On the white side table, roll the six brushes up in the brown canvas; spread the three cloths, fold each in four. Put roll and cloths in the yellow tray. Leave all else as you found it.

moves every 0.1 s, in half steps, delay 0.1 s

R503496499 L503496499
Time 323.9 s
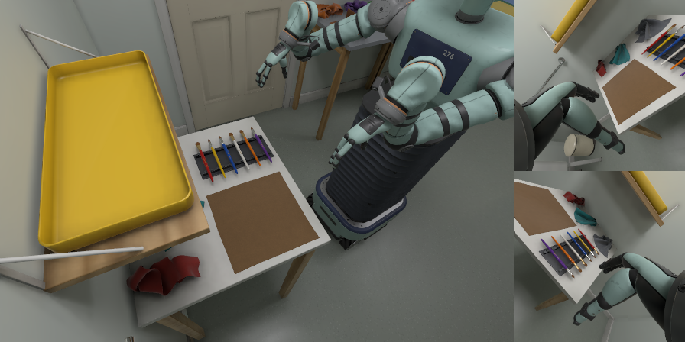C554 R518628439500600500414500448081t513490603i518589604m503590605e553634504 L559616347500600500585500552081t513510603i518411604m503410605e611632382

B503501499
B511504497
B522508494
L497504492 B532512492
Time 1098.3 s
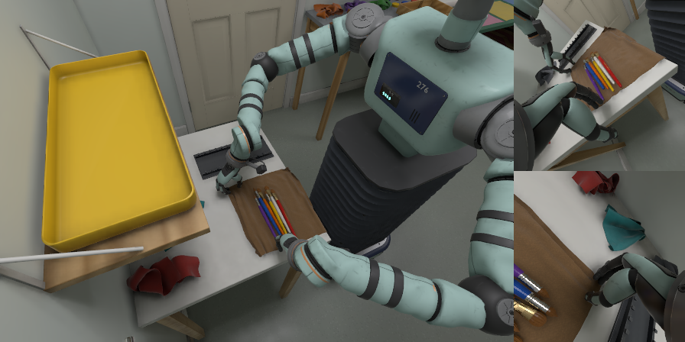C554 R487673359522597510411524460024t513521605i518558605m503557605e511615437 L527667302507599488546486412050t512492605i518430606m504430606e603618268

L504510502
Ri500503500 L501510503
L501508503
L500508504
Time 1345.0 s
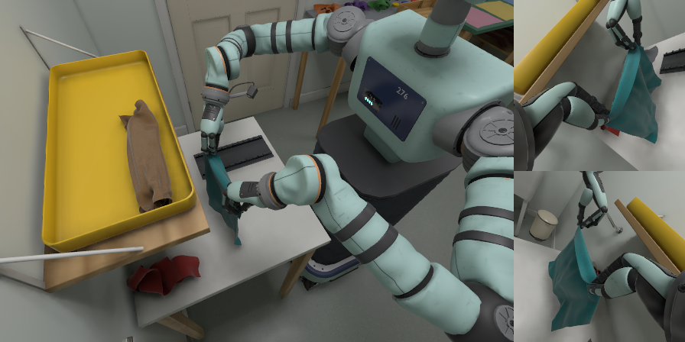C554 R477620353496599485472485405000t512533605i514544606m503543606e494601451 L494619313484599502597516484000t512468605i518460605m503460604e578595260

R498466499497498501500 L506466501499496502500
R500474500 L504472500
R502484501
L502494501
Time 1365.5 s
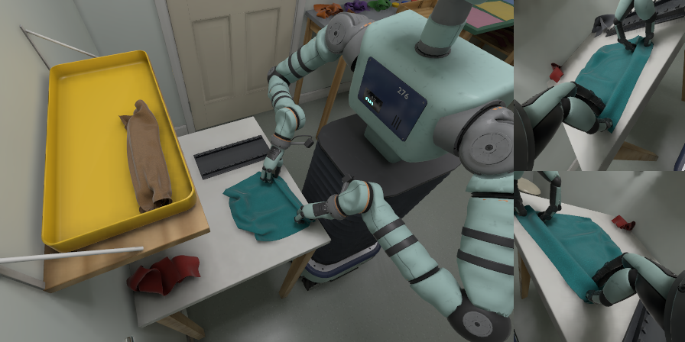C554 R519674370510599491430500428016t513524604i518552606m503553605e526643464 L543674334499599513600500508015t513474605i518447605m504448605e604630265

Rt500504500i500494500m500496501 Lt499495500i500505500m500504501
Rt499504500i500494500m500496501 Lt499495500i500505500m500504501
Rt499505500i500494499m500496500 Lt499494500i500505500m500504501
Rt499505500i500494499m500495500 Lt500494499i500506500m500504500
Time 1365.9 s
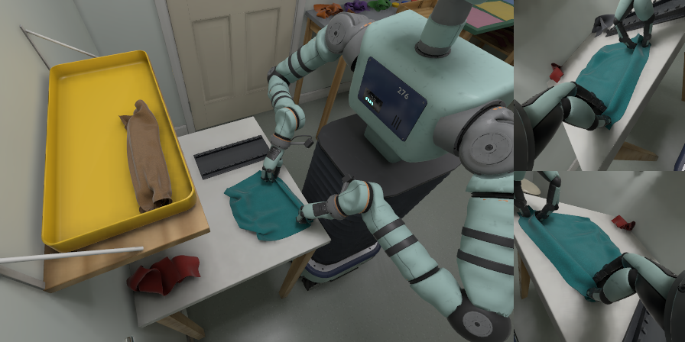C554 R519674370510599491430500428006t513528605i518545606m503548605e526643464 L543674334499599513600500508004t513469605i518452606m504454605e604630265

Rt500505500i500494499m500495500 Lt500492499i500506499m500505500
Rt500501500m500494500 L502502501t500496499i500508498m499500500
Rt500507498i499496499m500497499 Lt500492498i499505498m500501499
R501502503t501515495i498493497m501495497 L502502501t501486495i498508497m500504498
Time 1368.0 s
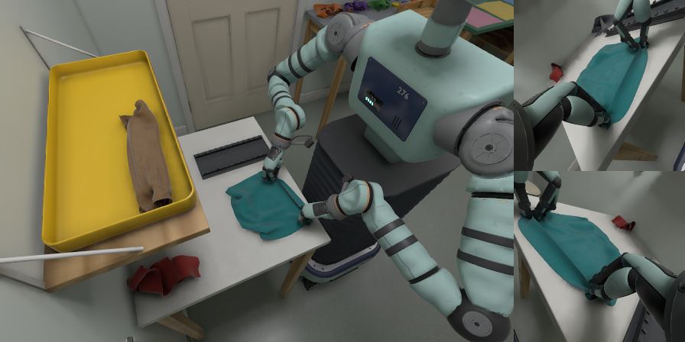C554 R519673370510599490430500428000t513532605i521541605m504543605e526643464 L543674334499599514600500508000t513467606i514455606m504459604e604630265

Rm500495498
Ri494490496
hold
R502502501
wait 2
R499498502 L500498500
R499494502 L500492500
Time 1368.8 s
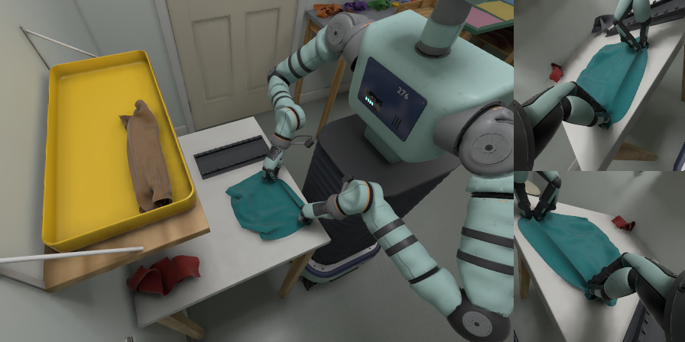C554 R519673370510599491430500428000t513532605i521540605m503542605e526643464 L543674334499599514600500508000t513467606i514455606m504459604e604630265

R497488501t502518493 L499486497
R497482501 L497482496
R497476501 L495476497500502500500
R494472499500498500500 L491472496
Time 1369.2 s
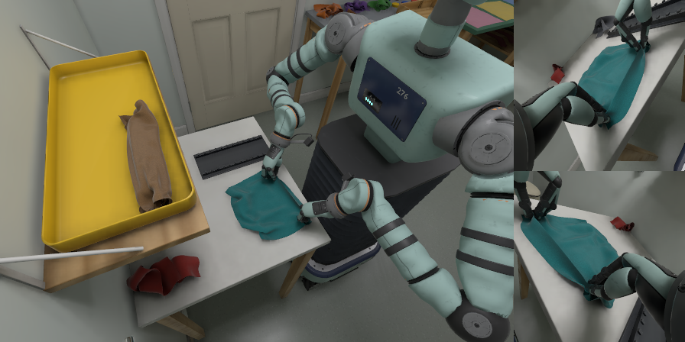C554 R518671369510599491430500428000t513532605i521540605m503542605e525642464 L542671334499599514600500508000t513467606i514455606m504459604e603629264

R490466497500496500500 L487468494500506500500
R487462498500494500500 L482462491500508500500
R486458497500494500500 L480456490500508500500
R486454497500492500500 L479454489500510500500
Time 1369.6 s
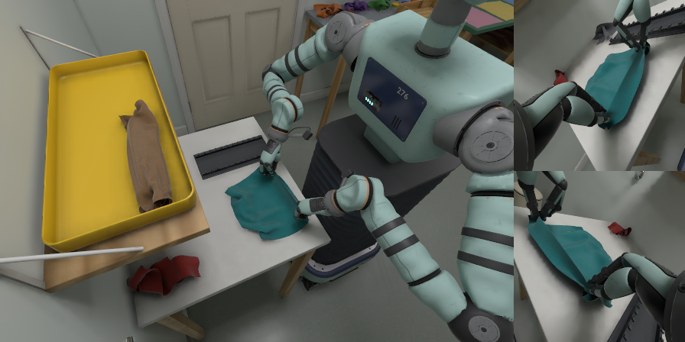C554 R516664369510599491433500426000t513532605i521540605m503542605e521639462 L539664332500599514600500503000t513467606i514455606m504459604e600624262

R484452496500492500500 L478452487500510500500
R484452496500494500500 L478450487500510500500e482448482
R484450496500494500500 L479452489500510500500e481450484
R486450497500494500500 L479452489500508500500
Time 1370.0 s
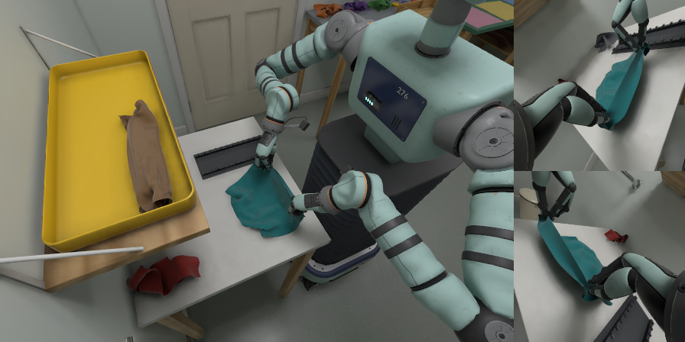C554 R513654367511599491437500423000t513532605i521540605m503542605e514634460 L534654330501599514600500496000t513467606i514455606m504459604e596615258

R486450497500494500500 L481450488
R487448496 L483448489500504500500
R487444496500496500500 L483444489499504497500
R487440496503496499500 L483442489499504497500
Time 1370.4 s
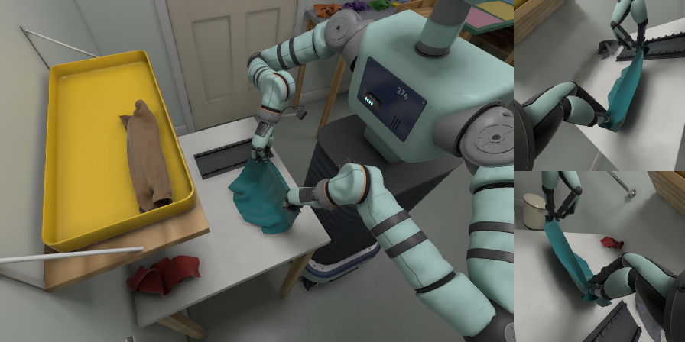C554 R510644366511599492439500420000t513532605i521540605m503542605e508627458 L529643328502599514600499492000t513467606i514455606m504459604e592606256

R484438496504496497500 L482440491499504497500
R484438496504496497500 L483438489500504496500
R487438496504496497500 L483438489500504496500
R487438496504496497500 L485438490499504497500
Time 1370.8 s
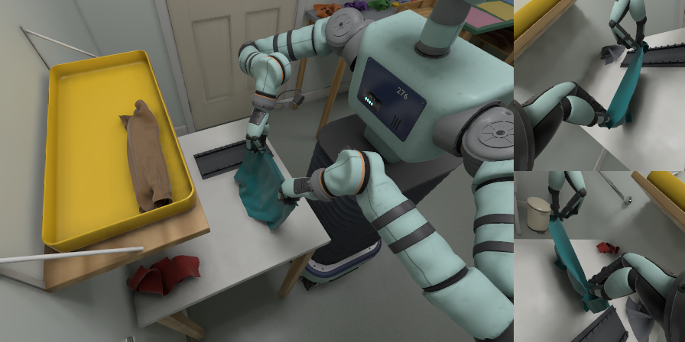C554 R506631365513599495442504419000t513533605i521541605m503542605e500616454 L525631326505599514599496489000t514467606i514455606m504459604e588595255

R486442497504498497500 L487442491497502496500
R487446498504498497500e485462486 L487446491498502495500
R490450497 L487450494500502496500
R490456497503498499500 L492456494499502497500
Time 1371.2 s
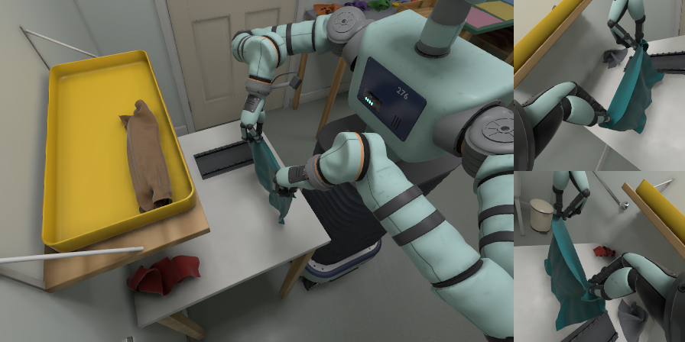C554 R503620364516599498443507418000t513533605i521541605m503542605e495605451 L521619324509599513599493487000t514467606i514455606m504459604e585586256

R494466499503498499500 L494466495
R496474500 L497474496499500497500
R497484501 L499484497
hold
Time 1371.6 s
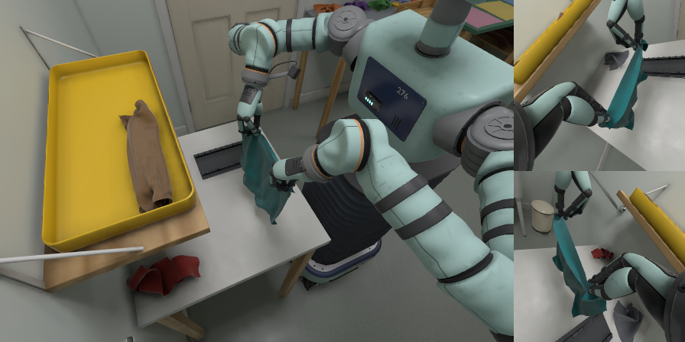C554 R502613363516599499444508418000t513533605i521541605m503542605e493599449 L520613323511599513599491487000t514467606i514455606m504459604e584581256

R500496504
hold
hold
hold
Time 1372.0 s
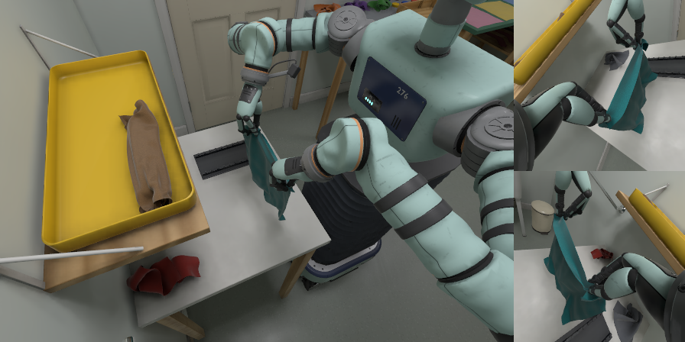C554 R502613363516599499444508418000t513533605i521541605m503542605e493598449 L520613323511599513599491487000t514467606i514455606m504459604e583581256

hold
hold
hold
hold
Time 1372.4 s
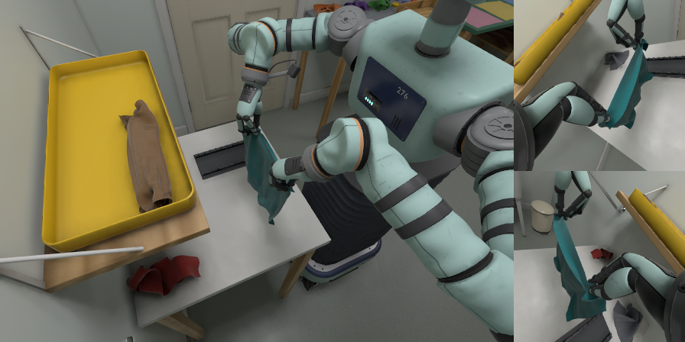C554 R502613363516599499444508418000t513533605i521541605m503542605e493598449 L520613323511599513599491487000t514467606i514455606m504459604e583581256

hold
hold
hold
hold
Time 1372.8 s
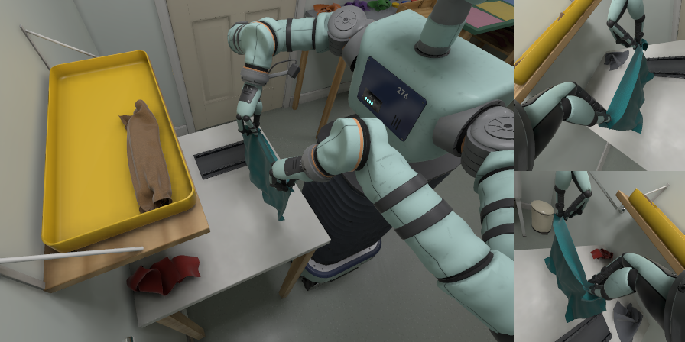C554 R502613363516599499444508418000t513533605i521541605m503542605e493598449 L520613323511599513599491487000t514467606i514455606m504459604e583581256

hold
hold
hold
hold
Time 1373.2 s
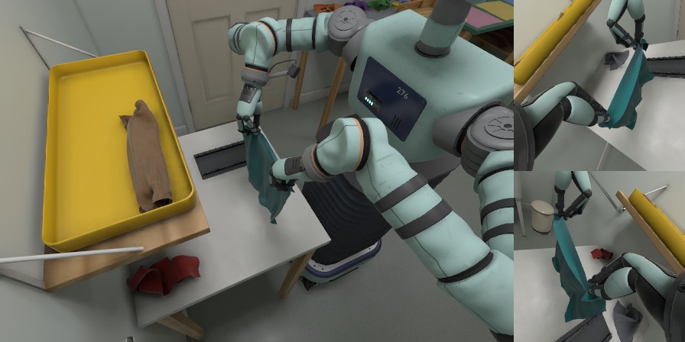C554 R502613363516599499444508418000t513533605i521541605m503542605e493598449 L520613323511599513599491487000t514467606i514455606m504459604e583581256

hold
hold
hold
hold
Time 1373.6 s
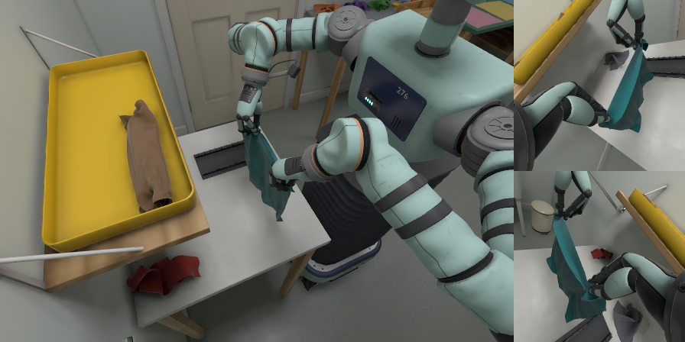C554 R502613363516599499444508418000t513533605i521541605m503542605e493598449 L520613323511599513599491487000t514467606i514455606m504459604e583581256

hold
hold
hold
hold
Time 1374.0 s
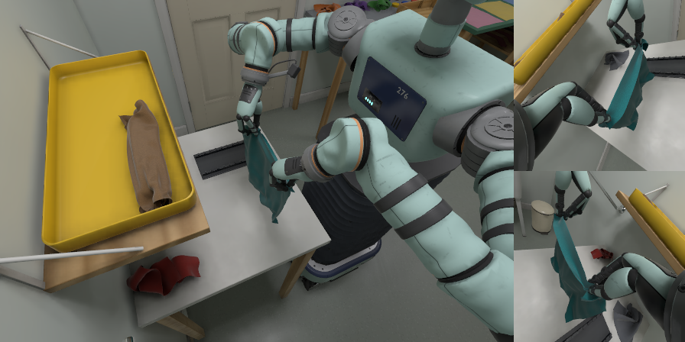C554 R502613363516599499444508418000t513533605i521541605m503542605e493598449 L520613323511599513599491487000t514467606i514455606m504459604e583581256

hold
hold
hold
hold
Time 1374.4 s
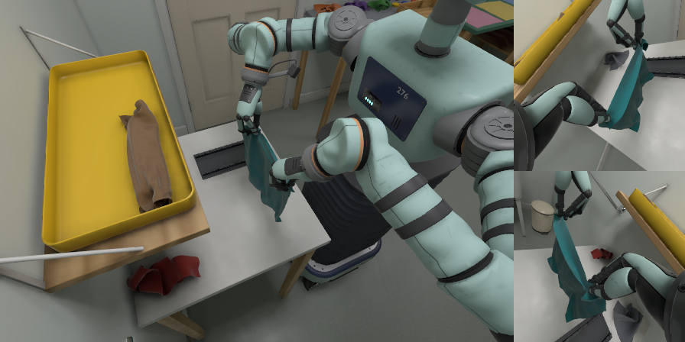C554 R502613363516599499444508418000t513533605i521541605m503542605e493598449 L520613323511599513599491487000t514467606i514455606m504459604e583581256

hold
hold
hold
hold
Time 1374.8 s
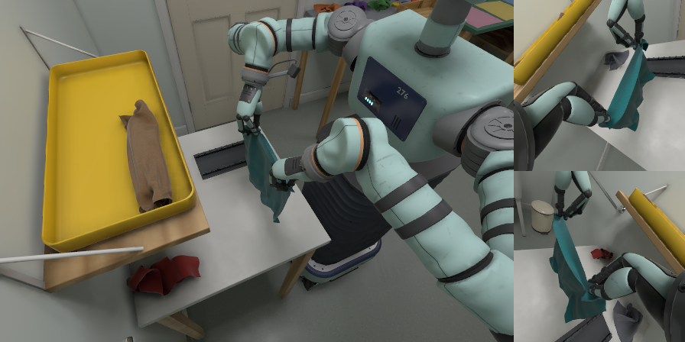C554 R502613363516599499444508418000t513533605i521541605m503542605e493598449 L520613323511599513599491487000t514467606i514455606m504459604e583581256

hold
hold
hold
hold
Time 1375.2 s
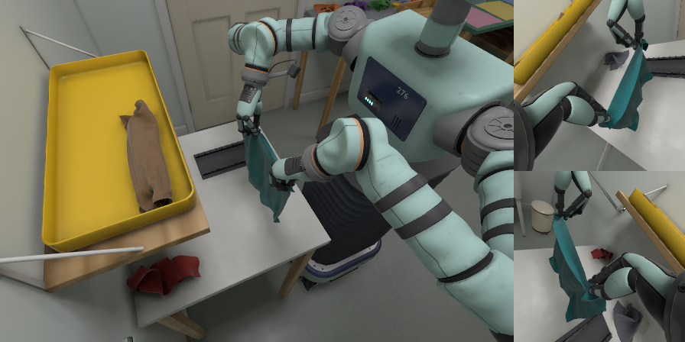C554 R502613363516599499444508418000t513533605i521541605m503542605e493598449 L520613323511599513599491487000t514467606i514455606m504459604e583581256

hold
hold
R499504502 L501504498
R497510501502502501500 L497512496500498500500
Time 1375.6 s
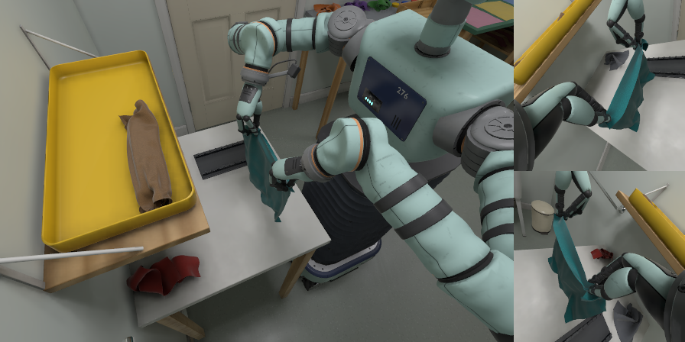C554 R502613363516599499444508418000t513533605i521541605m503542605e493598449 L520613323511599513599491487000t514467606i514455606m504459604e583581256

R493518501 L494518495
R489522499500502500500 L492522494497496501500
R488524496500502500500 L490526493
R487524496500502500500 L488526492499498502500
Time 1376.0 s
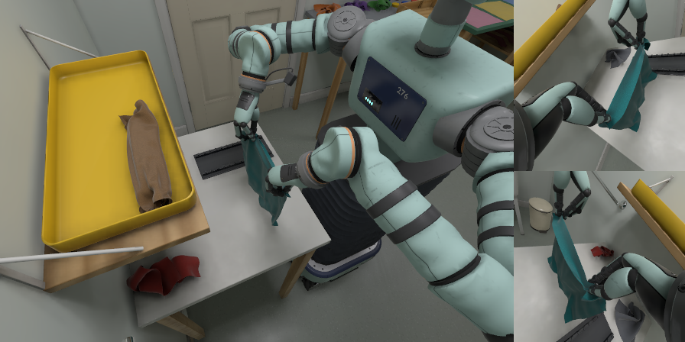C554 R500618362517599499442509419000t513533605i521541605m503542605e494601449 L518618322510599513599491489000t514467606i514455606m504459604e583583257

R484524496e509534496 L487526491
R480526495499500502500e510536494 L481524488
R475526492 L476526486
R470526489498500504500 L471526486499500502500
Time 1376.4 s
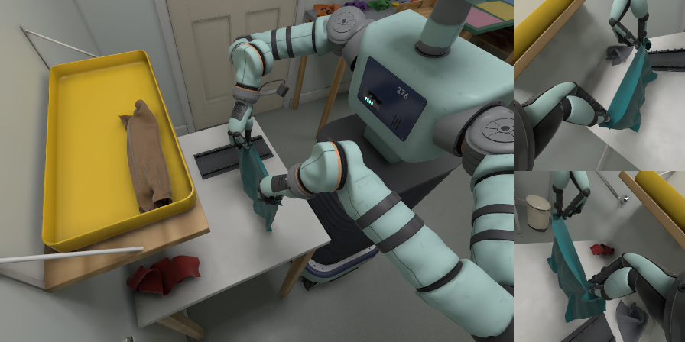C554 R496624360517599499442509419000t513533605i521541605m503542605e496607448 L514624320510599513599492489000t514467606i514455606m504459604e582588257

R466526488496500503500 L470526483500500504500
R466526488 L469528482
R466528488498500504500 L469528482498500504500
R468530488 L469528482500498504500
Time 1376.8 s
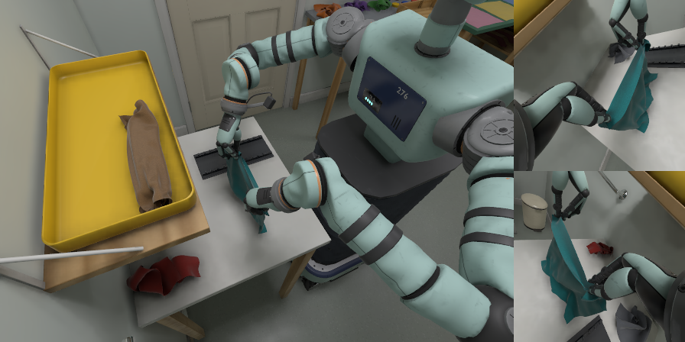C554 R488631357516599497442507419000t513533605i521541605m503542605e497613446 L506631317508599514599493489000t514467606i514455606m504459604e581594258

R470530489496500503500 L470532485500498504500
R470534489 L470534483498500504500
R470536489496500503500 L472536484498500504500
R470538489 L470538483500500504500
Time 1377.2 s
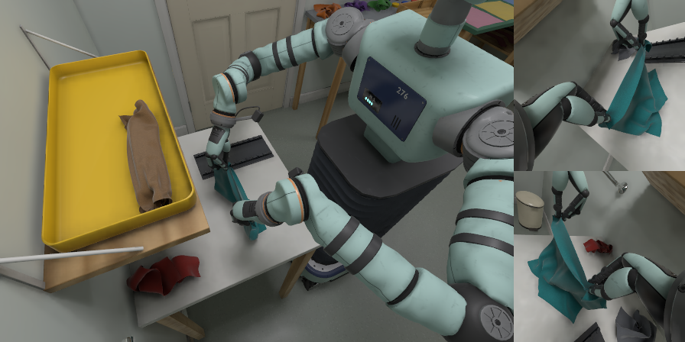C554 R481639354515599496442505419000t513533605i521541605m503542605e499618444 L499639314506599514599495490000t514467606i514455606m504459604e579599260

R468540488498500504500e515532483 L470540485500500504500
R467540490497500505500 L472540484500500504500
R469540491 L472540484
R471540490496500503500 L472540484498500504500
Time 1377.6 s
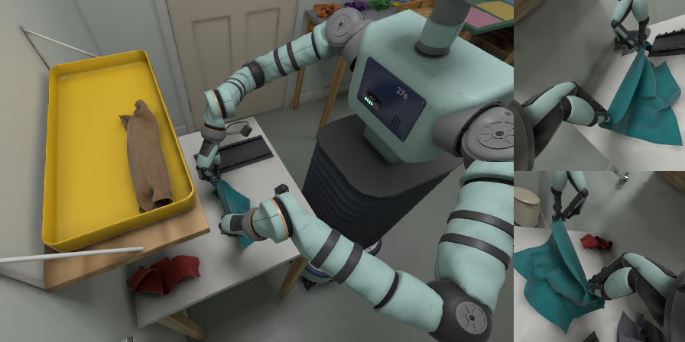C554 R474648351513599494442503419000t513533605i521541605m503542605e502624441 L492648311504599515599497489000t514467606i514455606m504459604e577606263

R473538491 L474538485
R473536491498502504500 L476536486498498504500
R475534492 L478534487
R477530493 L479532487
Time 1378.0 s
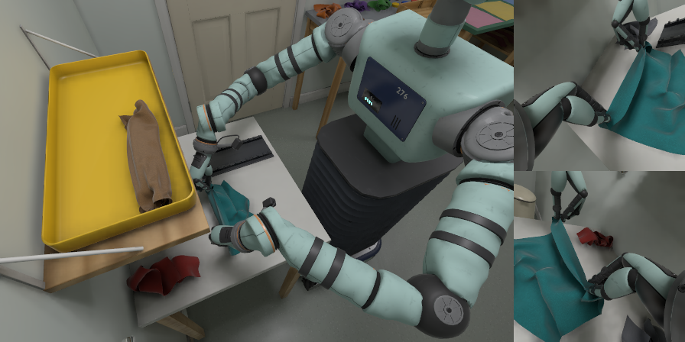C554 R468657348512599493441501419000t513533605i521541605m503542605e504628437 L486657308502599514599499490000t514467606i514455606m504459604e575611266

R477528493 L479528487499500502500
R477526493 L479526487
R479524494 L481526488
R480524495 L481526488
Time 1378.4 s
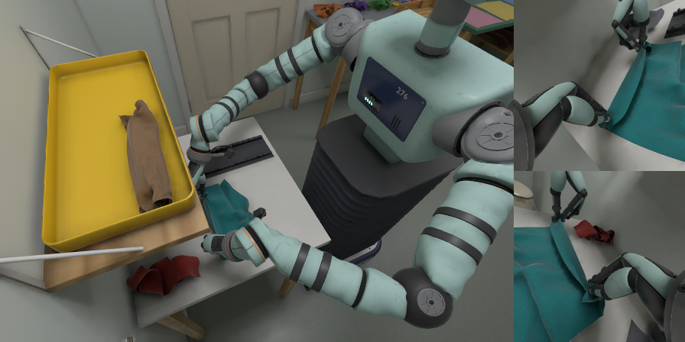C554 R463664345512599492441501419000t513533605i521541605m503542605e505629433 L481664306502599514599499490000t514467606i514455606m504459604e572614270

R480524495 L481524488
R480522495 L483522489
R484520496 L487518491
R486516497 L488516492
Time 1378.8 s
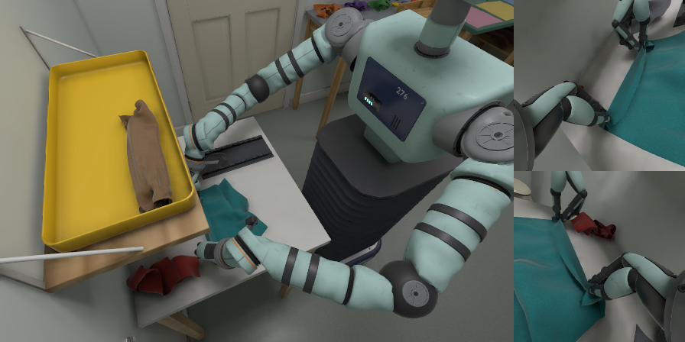C554 R459670344512599492441501419000t513533605i521541605m503542605e505629429 L476670304502599514599499490000t514467606i514455606m504459604e569617274

R490510497 L491512491
R494506499 L496506496
R496502503 L499500497
hold
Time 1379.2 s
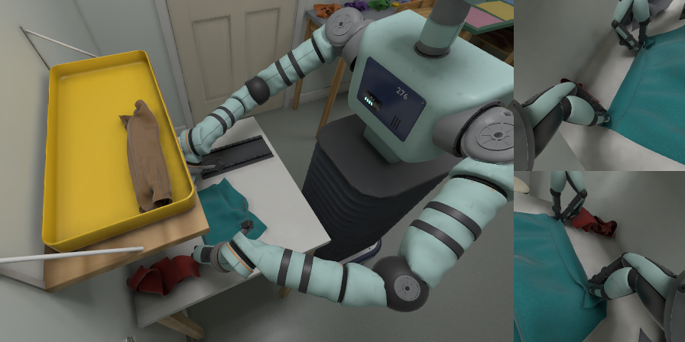C554 R457673343512599492441501419000t513533605i521540605m503542605e505629427 L474673303502599514599500490000t514467606i514455606m504459604e568618276

hold
R502496501 L502496501500500500500
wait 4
R502496501 L502496501
hold
hold
hold
Rt502516494i495490496 Lt500481493m500503499
R500496504t501510497i496495498m500499499 L504498497t500488496i503509497m500499500
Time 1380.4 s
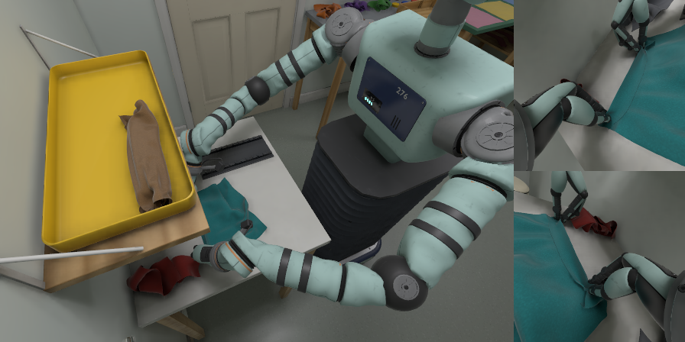C554 R457673342511599492441501419000t512533605i521540605m503542605e505629426 L474672303502599514599500490000t514467606i514455606m504459604e567618277

Rt501502499i498503500m500504500 L503498495t499498498i503501499m500495501
R500498504t502498500i501506500m500506500 Lt498502499i503497500m500493501
Rt502497500i500505499 Lt497502498i501495499m500493500
Rt501497500i500504499 Lt497502498i501494498m500496500
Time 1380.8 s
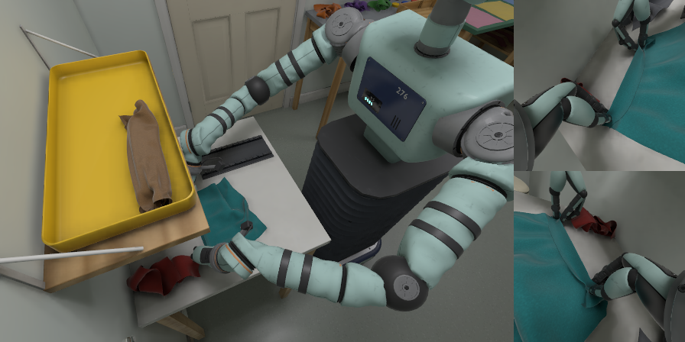C554 R456673343511599492441501419000t512533604i518546606m503546605e505629426 L474673303502599514599500490001t515468605i517455606m504455605e567618276

Lt498501499
Ri500501500 Lt500501500i500498499
Rt500497500i500502500m500502500 Lt500503501i500498501m500498500
Rt500498500
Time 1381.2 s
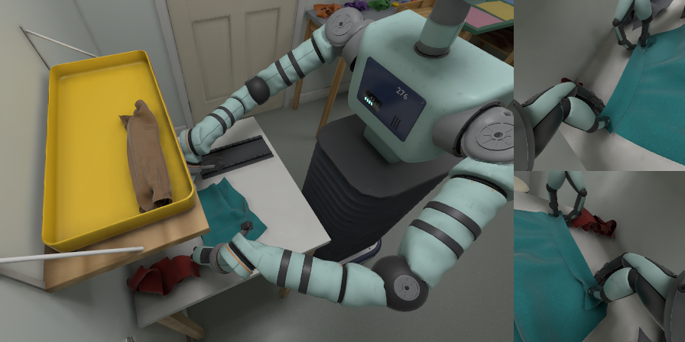C554 R456673343511599492441501419006t513530604i518549605m503549605e505629427 L474673303502599514599500490007t512470604i518450604m504451605e567618276

R504496502t500496500i500504500m500505500 L504496502t500504501i500496501m500496501
Li500497500m500497500
R504496502t500496500i500504500m500504500 L504496502t501504500i500496500m500496500
Rt500496500i500503500m500504500 L503496504t501504500i500497500m500496500
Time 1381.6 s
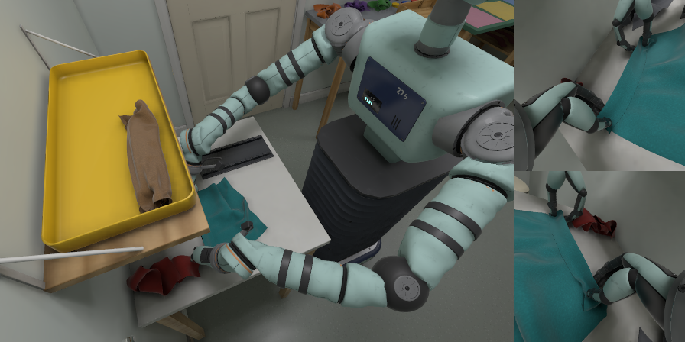C554 R456673343511599492441501419014t513526604i518553605m503553605e505629427 L474673303502599514599500490014t512474605i518447605m504447605e568618276

R504496502t500496500i500504500m500504500 L505496503
R505496503t500495500i500504500m500504500 Lt500504500i500496500m500496500
R505494503 L504492502
R504486502 L504484502t500503500
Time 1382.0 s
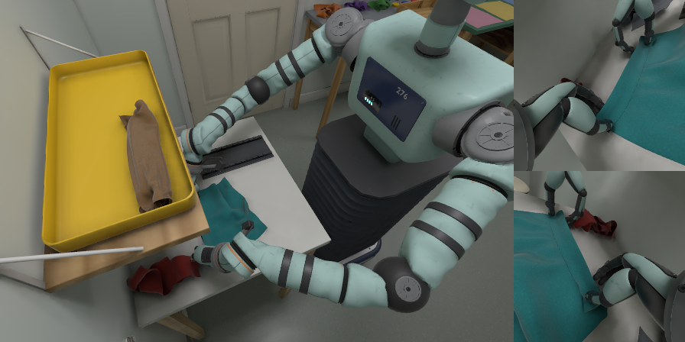C554 R457673343511599492441500419023t513521604i518557605m503558605e505629427 L475672303502599514599500490022t513478605i518443605m504443605e568618276

R504478502t500499500 L505478503
R505470503 L504470504
R505466503 L505466503
R505468503 L507470504
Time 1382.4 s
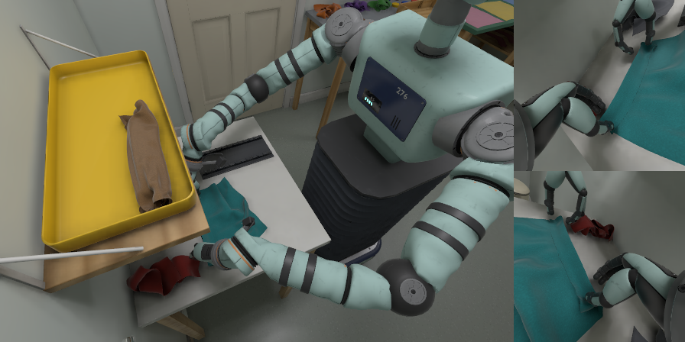C554 R457668343511599492441500419026t513520604i518558605m503558605e505628428 L475667303502599514599500490026t513480605i518441605m504442605e568616274

R509476504 L509476504
R512484508 L514484507500498500500
R515488514 L522488513500496500500
R521490520500502500500 L531492518500492500500
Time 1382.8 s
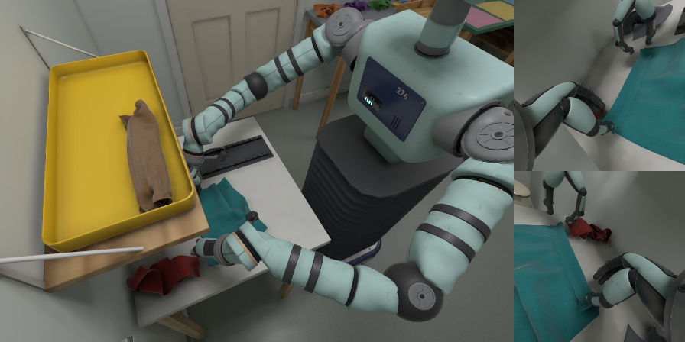C554 R459664345511599492441500419026t513520604i518558605m503558605e504628430 L478664304501599514600500491026t513480605i518441605m504442605e570614272

R525492526 L539492524498490499500
R529492532502504501500 L547492528498488499500
R530492535502504501500 L550494529498486499500
R533494537502504501500 L553494533497484501500
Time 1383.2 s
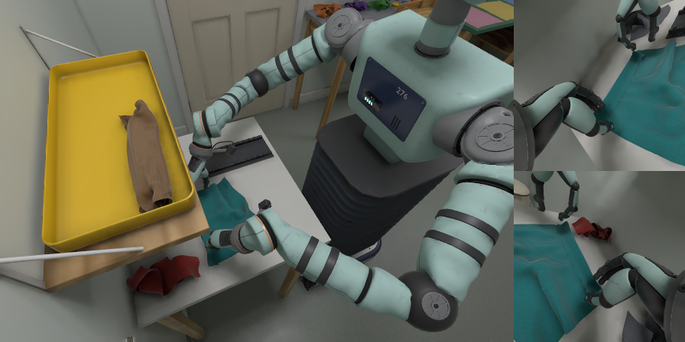C554 R465663351510599493439500421026t513520604i518558605m503558605e505629437 L486662310500599513600500500026t513480605i518441605m504442605e575615269

R533494537502504501500 L555494534498484499500
R533494537500504500500 L553494533498484499500
R531496536500504500500 L551496532498486499500
R528496534502504501500 L548496529498488499500
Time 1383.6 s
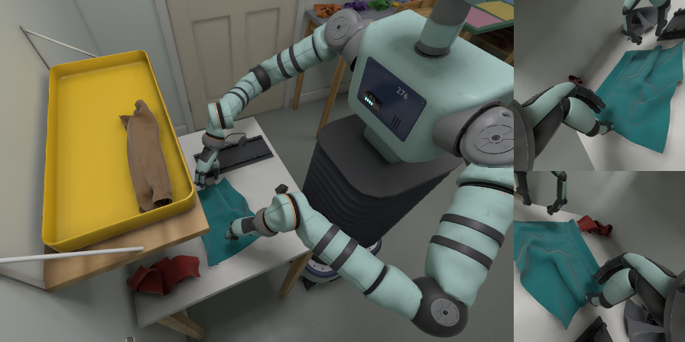C554 R472662359509599492436500423026t513520604i518558605m503558605e508632447 L498662317498599511599501512026t513480605i518441605m504442605e580618267

R524496528 L541496525498488499500
R521496521500502500500 L532496521500490500500
R514498516 L522498513500494500500
L513498506
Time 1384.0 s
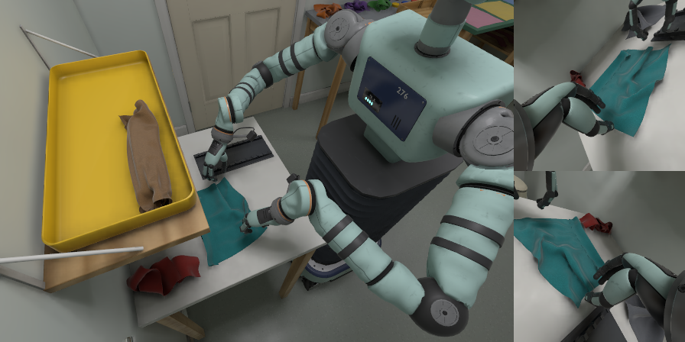C554 R476661364508599493435500424026t513520604i518558605m503558605e511632454 L506661322497599510598501520026t513480605i518441605m504442605e582621268

hold
L502498501
R502496501
hold
hold
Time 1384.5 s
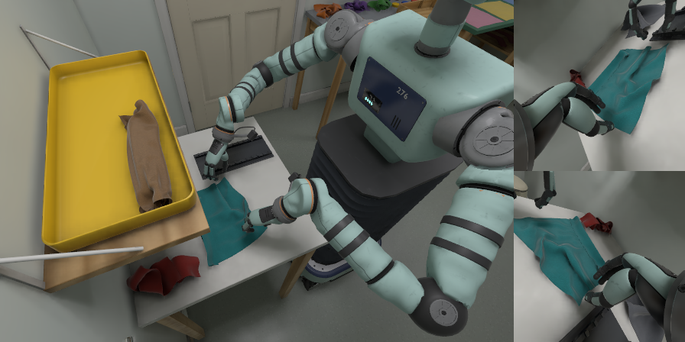C554 R476662365508599493435500424026t513520604i518558605m503558605e511632455 L507662322497599510598501521026t513480605i518441605m504442605e582622268

hold
L503496499
hold
hold
R504498502502492501500t500502500m500498500 L503498504500498500500t500498500i500501500m500501500
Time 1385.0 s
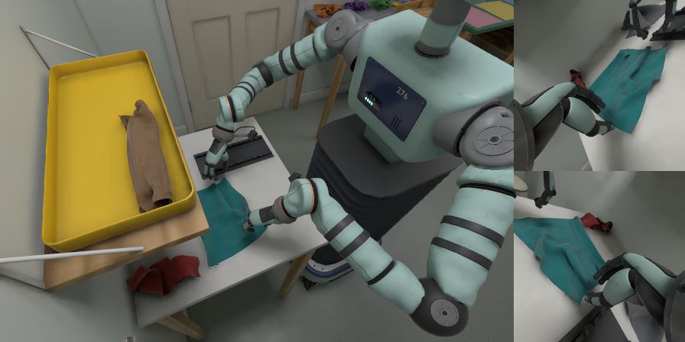C554 R477662365508599493435500424026t513520604i518558605m503558605e511632455 L507661322497599510598501521026t513480605i518441605m504442605e582622268

R504498500501484503500t500503500i500499500m500499500 L503498504498496499500t500495499i500502500
R504498500501480503500t501508498i500496499m500498499 L501498503498494499500t500491498i500505499m500502499
R504500500501476503500t500501500i500500501m500499500 L501500503500492500500t500499500i500501500m500501500
R504500497501472503500t500505499i500497500m500498500 L501500503500492500500
